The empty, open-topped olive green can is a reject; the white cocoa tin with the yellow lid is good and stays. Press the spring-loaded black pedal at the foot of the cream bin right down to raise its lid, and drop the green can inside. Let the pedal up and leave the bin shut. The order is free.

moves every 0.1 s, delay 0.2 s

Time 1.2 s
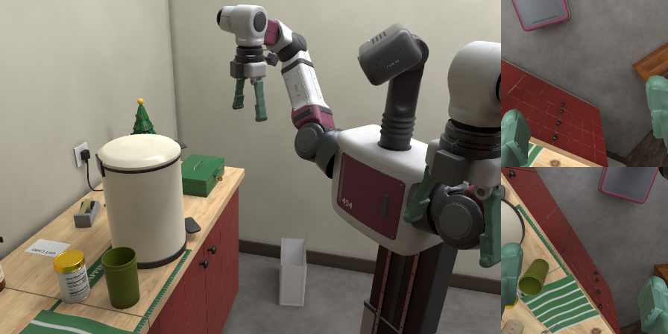C525 R503579494500600500551500414100e531546542 L568580362500600500551500414100e626538372

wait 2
R497501501500502501500
R493503502499506501500
R488505503499509502500
R483507504499512503500
R479509504498516504500
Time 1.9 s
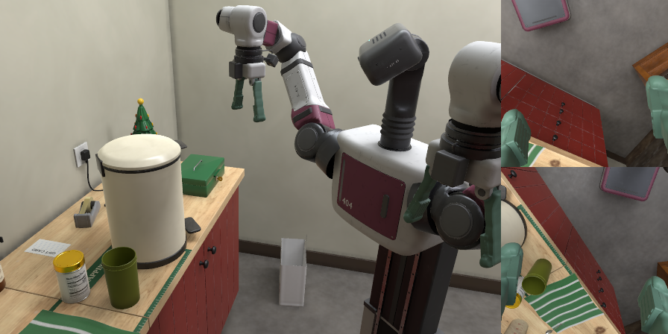C525 R501580495499600499547500412100e530547543 L569580362500600500551500414100e626538372

R475511505497520505500
R471513505496524505500
R467515505494527506500
R464518505493529506500
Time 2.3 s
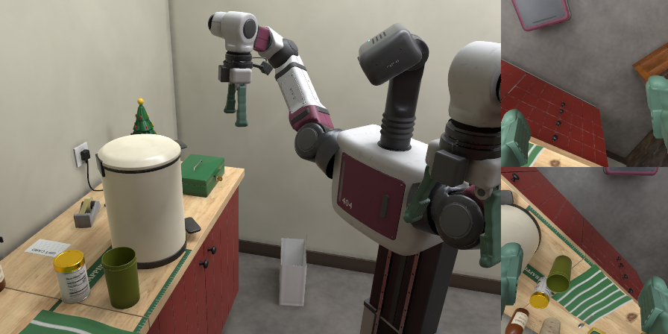C525 R492584497493600497525499403100e525552545 L569580362500600500551500414100e626538372

R461521504492532505500
R459524503491535505500
R458526502490537505500
R457528500489539505500e478532500
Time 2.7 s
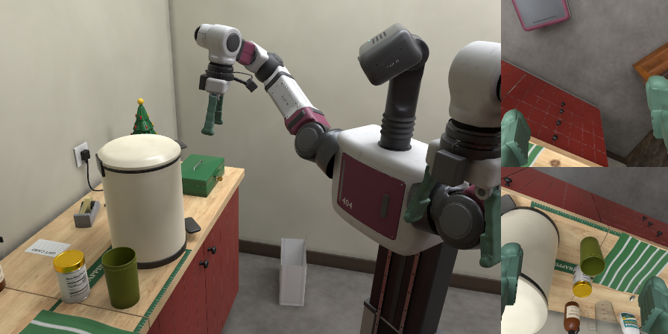C525 R477591499483598492481489402100e515562548 L569580362500600500551500414100e627538372

R456530498487540504500e479533498
R457532496486541503500e479538496
R458534495485542503500
R460536493484543502500
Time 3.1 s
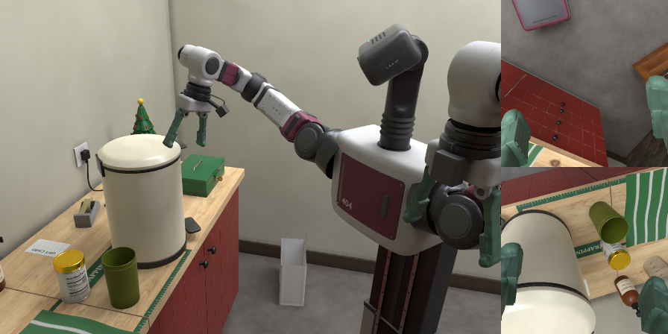C525 R458604500472595489432472432100e505577549 L568580362500600500551500414100e626538372

R462538491483542502500
R465539489483541501500
R469539487483540501500
R473539486483539501500
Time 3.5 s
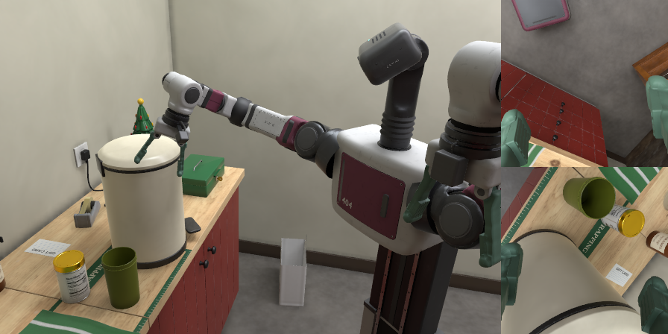C525 R440620497462591487408461495100e496595545 L568580362500600500551500414100e627538372

R477537485483537501500
R481536484484535500500
R484535484485533500500
R487532484486530500500
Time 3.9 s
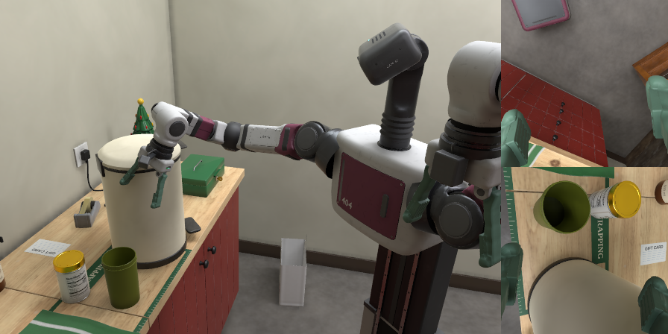C525 R428637491454588489424467556100e491612537 L568580362500600500551500414100e627538372

R489529484487527501500
R492526485488524501500
R495523486490521500500
R497519488492518500500
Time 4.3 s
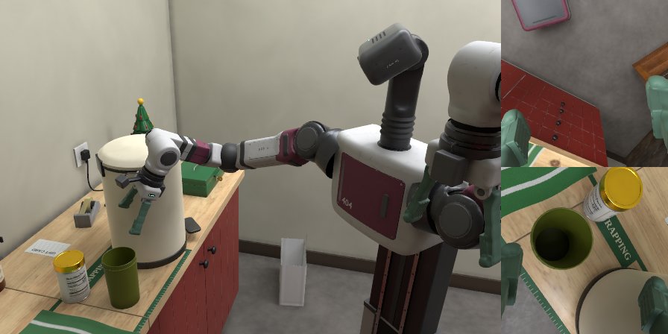C525 R421652484450586493458483589100e489625528 L568580362500600500551500414100e627538372

R498515490493514501500
R499512492494511501500
R499509494496508500500
R500505497498504500500
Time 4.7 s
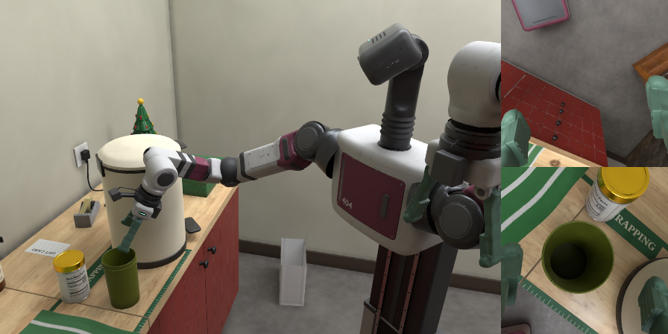C525 R419661478448585495485496599100e489632521 L568580362500600500551500414100e626538372

R500501499
hold
hold
R500502506500504500460
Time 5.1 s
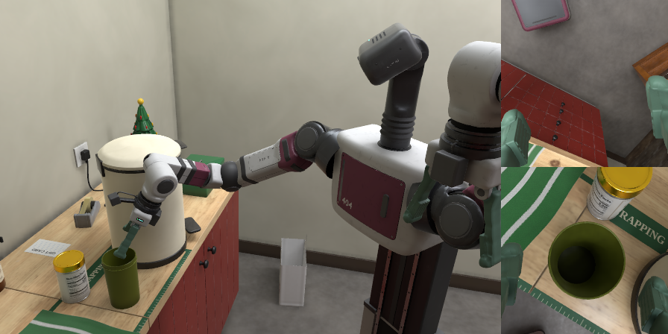C525 R419664477447585496492500600100e490634519 L568580362500600500551500414100e626538372

R500504514500509500460
R500506521500512500460
R499509524500514500500
R497515520500512500500
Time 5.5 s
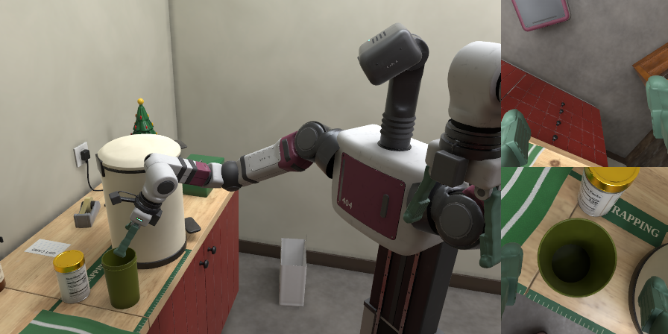C525 R419665481447585501501500600100e490634520 L568580362500600500551500414100e626538372

R496521513500508500460
R495526507500504500460
R494527503500501500460
R495524501500500500460
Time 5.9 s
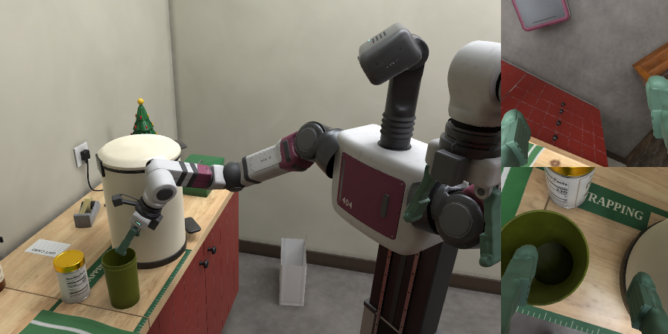C525 R418672488448585509517500599074e492635522 L569580362500600500551500414100e626538372

R496519501501500500460
R498511500500500501463
hold
hold
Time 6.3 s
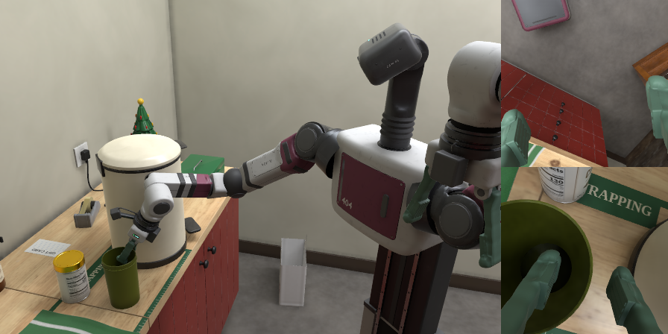C525 R416682489448585509517500599038e493639519 L568580362500600500551500414100e627538372

R501499500500500500475
hold
R500500500
hold
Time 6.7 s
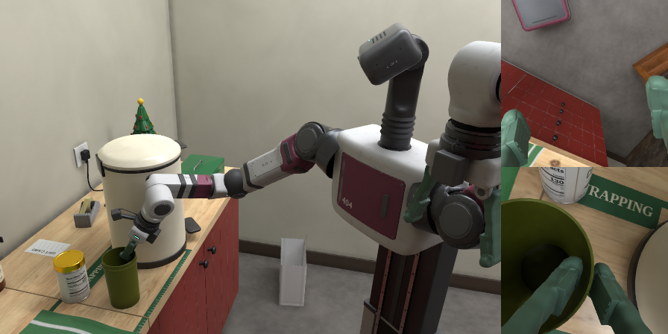C525 R416682489447585509517500599004e494640519 L569580362500600500551500414100e626538372

hold
hold
hold
hold
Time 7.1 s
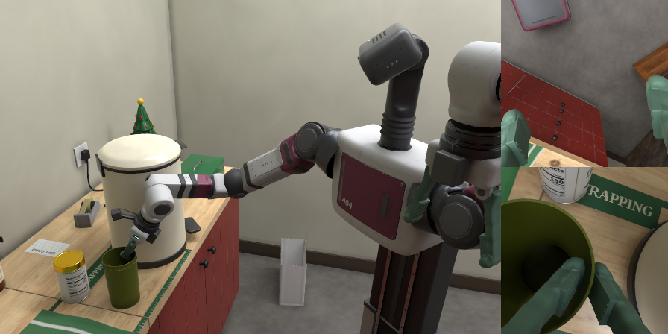C525 R416682489448585509517500599003e494640519 L569580362500600500551500414100e626538372

R501488500500499500500
R504477501500497501500
R517479502500490503500
R532488505501482505500
R541495508500476506500
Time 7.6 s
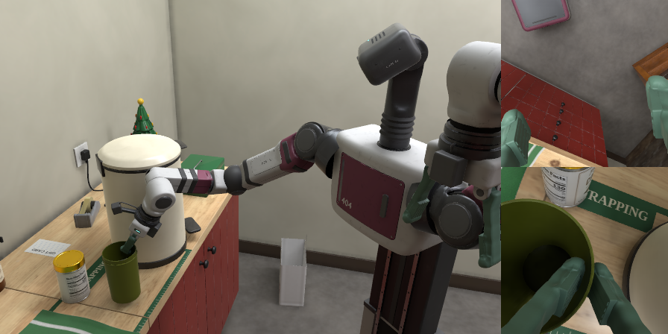C525 R417676489446584507513500599003e493638521 L568580362500600500551500414100e626538372

R544499512499474504500
R544503515499473501500
R542505517499472499500
R538505520498474497500
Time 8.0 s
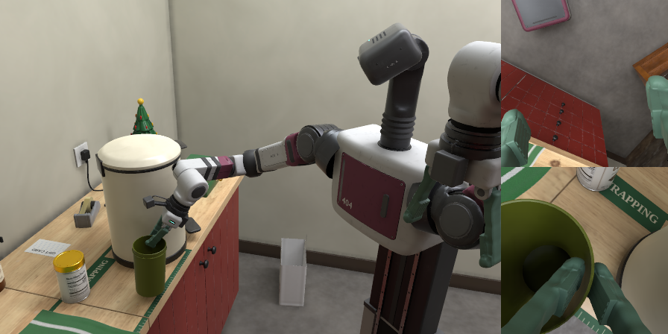C525 R435674493441580487478499597003e506633541 L569580362500600500551500414100e626538372

R533503524498477495500
R525502527498481495500
R520501530498484495500
R516501532499487496500
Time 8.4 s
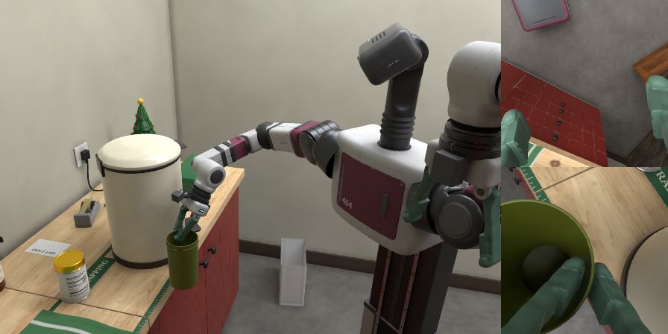C525 R451676502455582465444504583003e518616558 L568580362500600500551500414100e626538372

R514501534499488497500
R512501539498489499500
R510499544497490500500
R507497548497492502500
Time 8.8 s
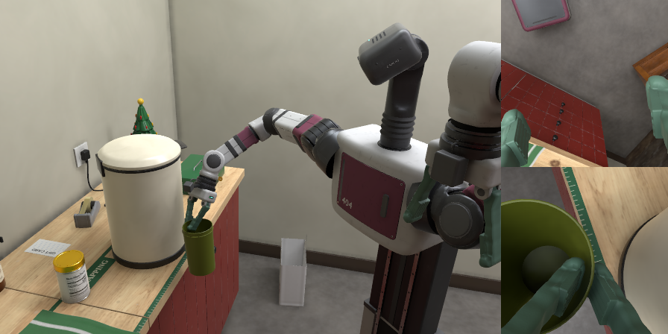C525 R458677517468584456429510570003e524606563 L568580362500600500551500414100e627538372

R503494550496495504500
R500490549497499505500
R497488548497503505500
R495487545498505505500
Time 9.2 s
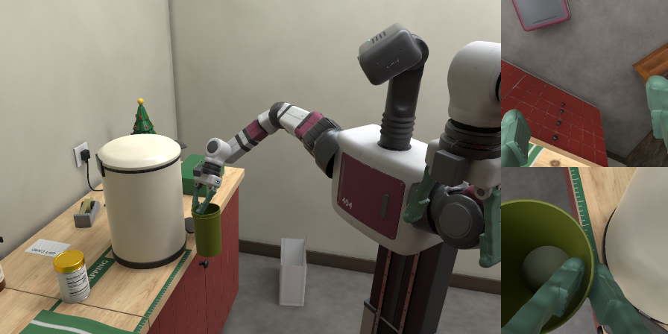C525 R461675538470580448422510562003e529602565 L568580362500600500551500414100e626538372

R495486539498506506500
R496489530499505505500
R497492521500504503500
R498495511500503502500
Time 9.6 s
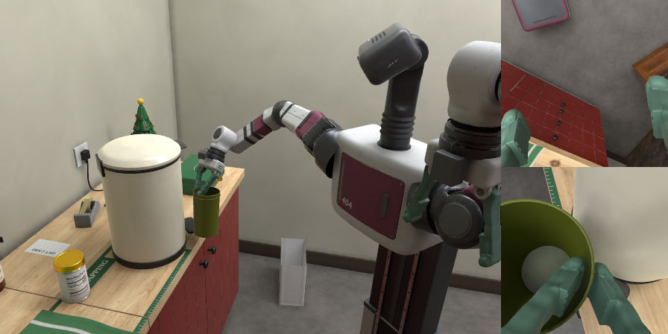C525 R459669557460576449426506567003e532601566 L568580362500600500551500414100e626538372

hold
hold
hold
hold
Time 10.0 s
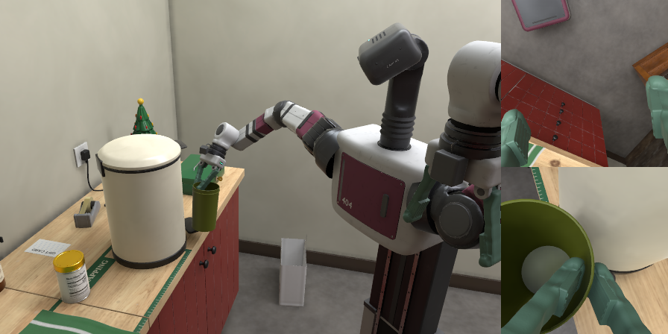C525 R459668562456575450428504569003e533601566 L568580362500600500551500414100e626538372

hold
R499504502503500501500
R498509504505501503500
R499510503
R500509502501501501500
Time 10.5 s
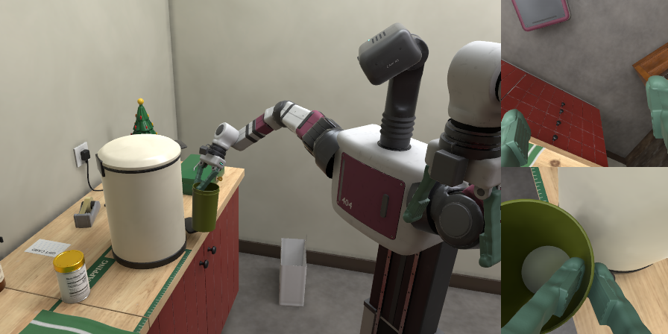C525 R458669562456575451428502569003e533601566 L568580362500600500551500414100e627538372

R501511501
R500516500501500499500
R498519501
R497520501
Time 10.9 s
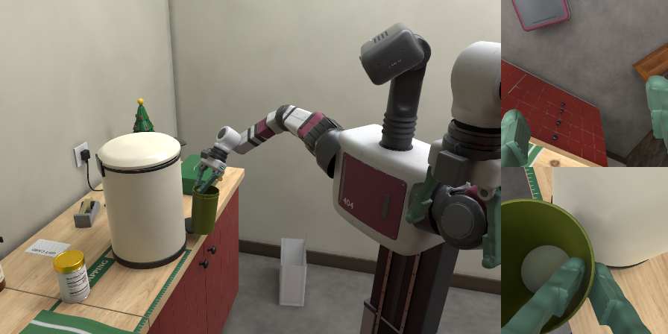C525 R458672563453575454429498570003e534605566 L569580361500600500551500414100e626538372

R497519501
R498517501
R499515500
R499513500
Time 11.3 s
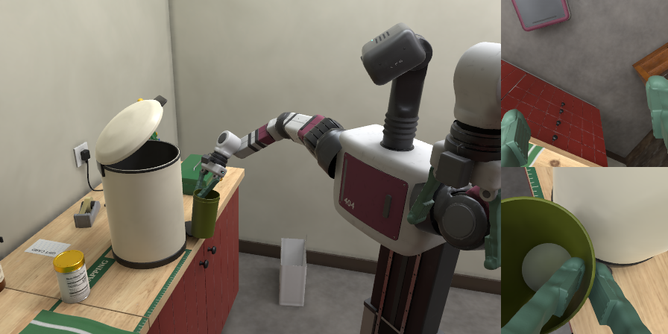C525 R459676563453576455429498570003e534611565 L569580361499600500551500414100e627538372

hold
R499506501
R499506501
hold
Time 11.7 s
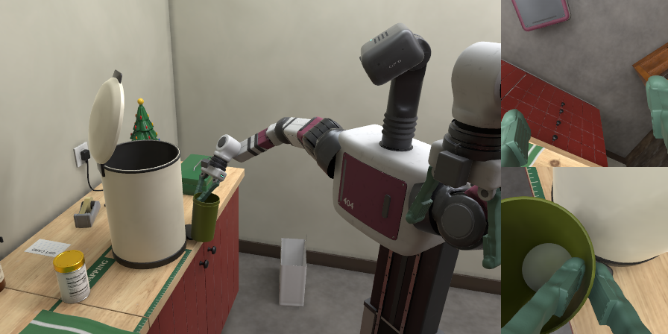C525 R458679563453576455429498570003e534614564 L569580362500600500551500414100e627538372

R501499501496501499500
R511464506477505497500
R521419512457509496500
R524386517448509501500
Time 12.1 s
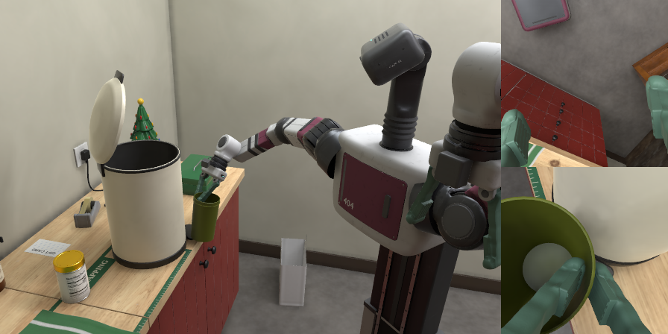C525 R459679563453575453429500571003e534614564 L569580362500600500551500414100e627538372

R522370519447508510500
R510373519455506520500 L504500498
R492390517468506528500
R465424509486511534500
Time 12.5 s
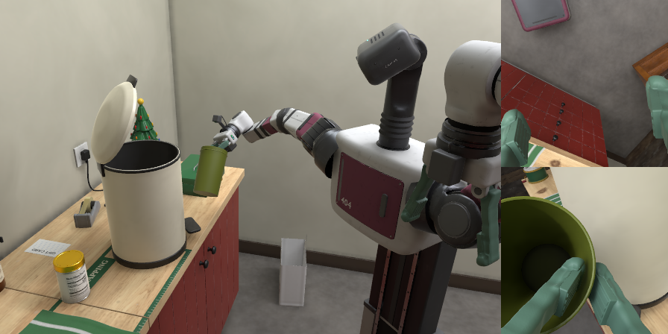C525 R467636570443529423438547563003e536606566 L568580362500600500551500414100e626538372

R443459502502517534500
R434489494511519525500
R436507487514519514500
R447518480514516503500
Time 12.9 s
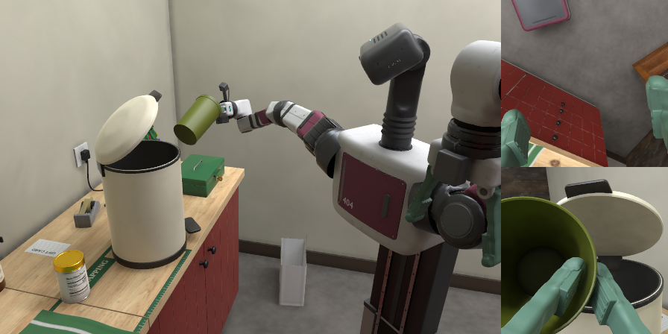C525 R455602575431482430428529563002e531601565 L569580362500600500551500414100e627538372

R460524476512511496500
R472524476509507493500
R482520479506503493500
R490513487503501495500
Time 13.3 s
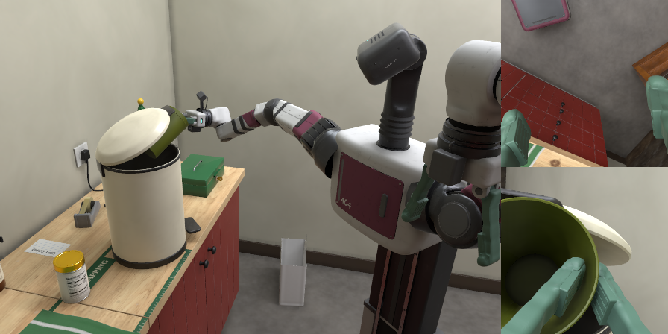C525 R432609567419487443442507581002e525599564 L568580362500600500551500414100e627538372

hold
hold
hold
hold
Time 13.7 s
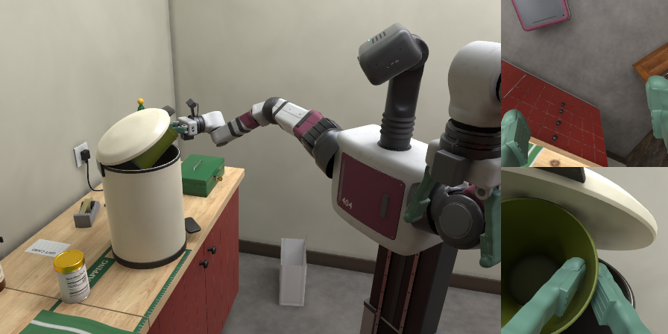C525 R426614561417496445445507583002e524597563 L568580362500600500551500414100e627538372

hold
R500498498
R500498498
hold
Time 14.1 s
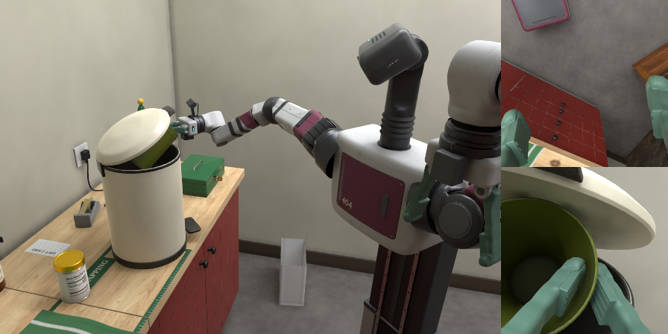C525 R427614562417496445445507583002e524597563 L568580362500600500551500414100e627538372

R501499499
hold
hold
R500499499500500500540
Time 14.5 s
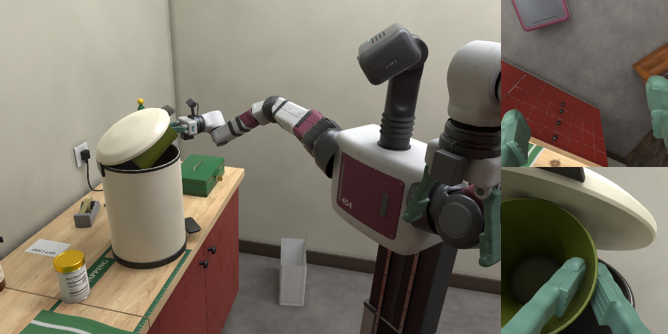C525 R427614561417496445444507583002e524596563 L568580362500600500551500414100e627538372

R500499499500500500540
R500500499500500500540
R500500499500500500540
R501500500500501500540
R501499500500501500540
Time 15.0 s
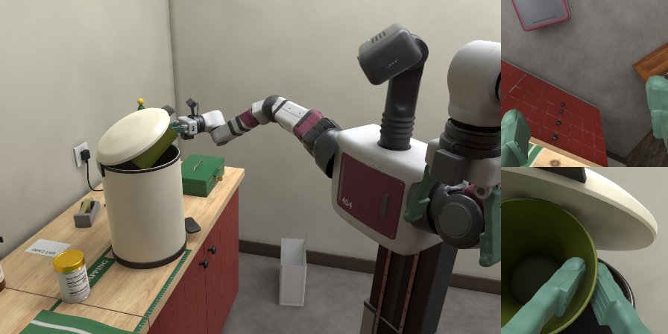C525 R427614561417496444444506583005e524596563 L568580362500600500551500414100e627538372

R500499499500500500538
hold
hold
hold
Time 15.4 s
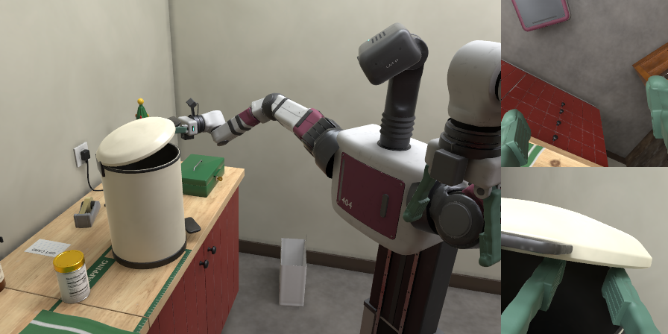C525 R427614561417496445445506583039e524594563 L568580362500600500551500414100e627538372

hold
hold
R503499505
R507499514
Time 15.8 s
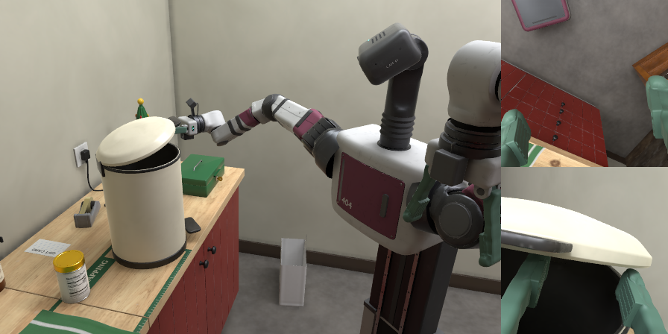C525 R427614561417496445445506583059e524595563 L568580362500600500551500414100e627538372

R512499524499502501500
R516500533499503501500
R519501538500505500500
R520501540500508499500
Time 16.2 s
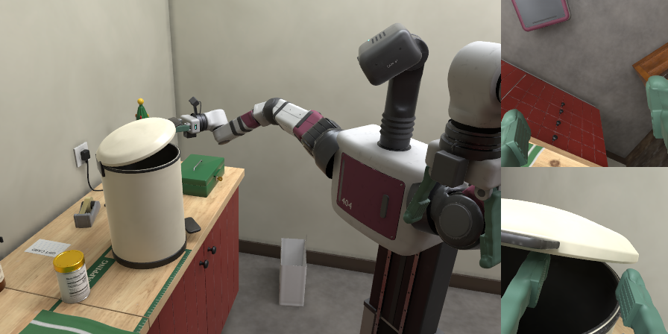C525 R429614566416495446446506584060e525598564 L568580362500600500551500414100e627538372

R518499538500510500500
R515499534500510501500
R512499527500510501500
R508500520500508500500
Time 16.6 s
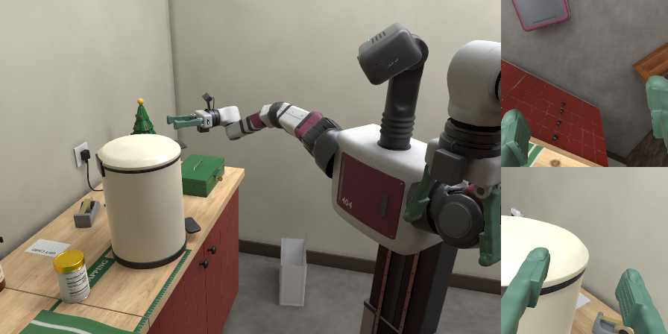C525 R438614584411496455455506589059e529601565 L569580362500600500551500414100e626538372

R505501512500505499500
R502500506
R500500501500501500500
hold
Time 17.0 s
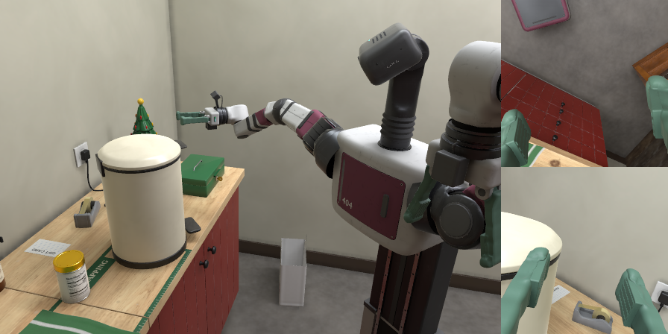C525 R442614593406496466466506594059e532598566 L569580362500600500551500414100e627538372

hold
hold
R500500500
hold
hold
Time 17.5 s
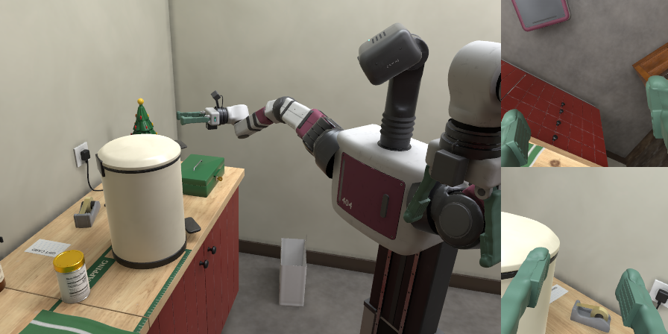C525 R442614593406496467466506594059e532597566 L569580362500600500551500414100e627538372

hold
hold
hold
hold
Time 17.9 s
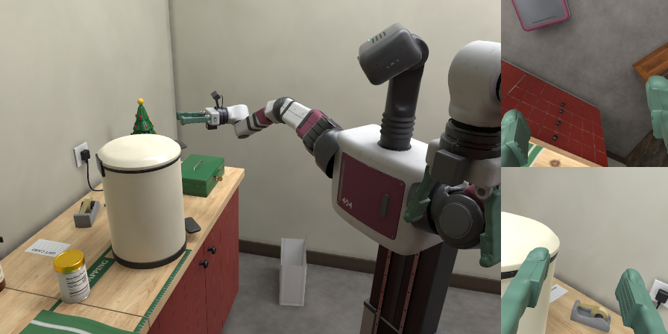C525 R442614593406496467467506594059e532598566 L569580362500600500551500414100e627538372

hold
hold
hold
hold
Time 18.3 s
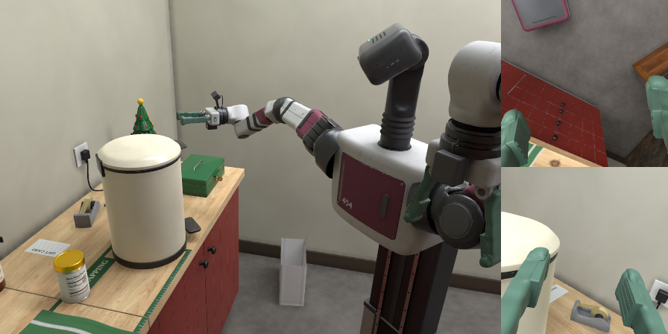C525 R442614593406496467466506594059e532598566 L569580362500600500551500414100e627538372

done
